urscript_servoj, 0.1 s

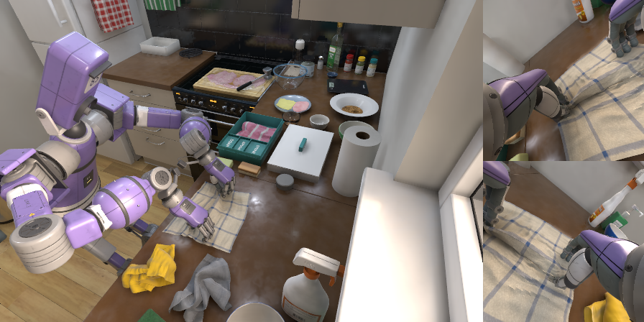R joints 133 37 -105 114 -122 78 -88, 547 -92 17, 1 0 -100, 99 -16 1, 45, tips 15 17 124, 21 76 125, 4 77 125, -12 77 122. L joints 97 35 -61 109 45 -87 52, 568 75 15, 2 -1 -100, -98 17 -2, 0, tips 14 -37 125, 22 -50 125, 5 -48 125, -13 -47 122. Torso joints 369. Base. Camera 854 -534 754, -25 71 -66, 96 29 -5
servoj([2.3233, 0.6403, -1.8280, 1.9864, -2.1345, 1.3657, -1.5361]) # right
rq_move(136) # right
set_thumb([0.015, 0.017, 0.124]) # right
set_index([0.021, 0.076, 0.125]) # right
set_middle([0.004, 0.077, 0.125]) # right
set_ring([-0.012, 0.077, 0.122]) # right
servoj([1.6990, 0.6065, -1.0620, 1.9015, 0.7842, -1.5185, 0.9081]) # left
rq_move(255) # left
set_thumb([0.014, -0.037, 0.125]) # left
set_index([0.022, -0.050, 0.125]) # left
set_middle([0.005, -0.048, 0.125]) # left
set_ring([-0.013, -0.047, 0.122]) # left
set_torso([0.369])
set_base([0.000, 0.000, 0.0000])

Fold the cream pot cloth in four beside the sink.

servoj([2.3155, 0.6398, -1.8318, 1.9849, -2.1432, 1.3609, -1.5335]) # right
rq_move(135) # right
set_middle([0.003, 0.077, 0.126]) # right
servoj([1.6961, 0.6065, -1.0646, 1.8983, 0.7822, -1.5157, 0.9067]) # left
set_thumb([0.021, -0.077, 0.103]) # left
set_index([0.018, -0.025, 0.112]) # left
set_middle([0.005, -0.036, 0.118]) # left
